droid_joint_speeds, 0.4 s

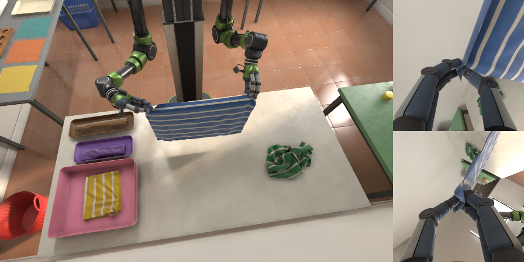R joints 30 0 107 94 -62 158, 550 -222 388, 38 90 -22, -80 21 -56, 0, tips 0 -5 145, 12 3 148, -12 1 147. L joints 13 -11 135 23 -88 -7, 547 234 387, 97 -15 -18, -21 -22 -95, 0, tips 0 6 146, 12 -3 146, -12 -5 148. Torso joints 766. Base. Camera 1011 -73 1057, -44 5 -90, 15 99 -1

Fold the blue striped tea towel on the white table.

[0.05, -0.13, 0.05, 0.04, -0.03, -0.11, 1.00, 0.000, 0.000, 0.000, 0.000, 0.000, 0.000, 0.000, 0.000, 0.000, 0.09, -0.13, 0.01, 0.13, 0.04, -0.08, 1.00, 0.000, 0.000, 0.000, 0.000, 0.000, 0.000, 0.000, 0.000, 0.000, 0.000, 0.000, 0.000, 0.000]
